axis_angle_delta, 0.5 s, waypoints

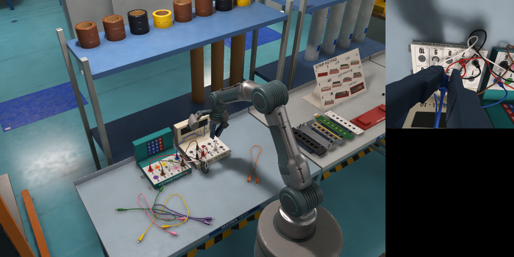R 625 -24 180, 14 3 -99, 23 97 7, 11. Base. Camera -483 817 1347, 65 -42 -63, -57 -82 -3

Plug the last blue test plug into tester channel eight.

position: 1.1 1.8 -7.9; rotation: -0.35 -0.76 -0.56 15.8; gripper: 0.0
base: 0.0 0.1 0.0
